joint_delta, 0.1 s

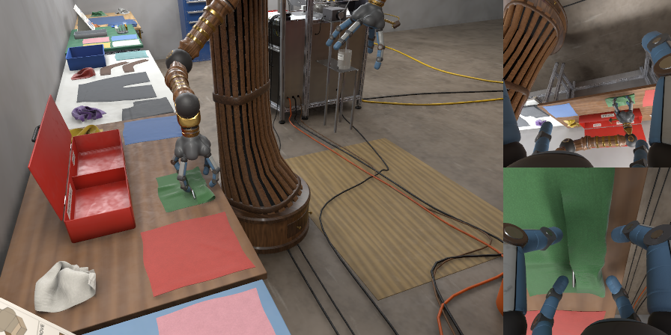R joints -53 -46 93 86 46 -89 -48, 207 -829 885, 0 0 -100, 99 10 0, 103, tips 0 -61 179, 61 0 179, 0 61 179, -61 0 179. L joints -1 84 -82 79 101 -89 -111, 561 -263 1241, -29 -18 -94, 94 -22 -25, 195, tips 0 110 179, 146 0 157, 0 -110 179, -146 0 157. Torso joints 532. Base. Camera 984 -1693 1599, -46 73 -51, 86 51 -3

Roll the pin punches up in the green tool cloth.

R503495503511506489503503t500498500i503500500m500502500r498500500 Lt500500500i500500501
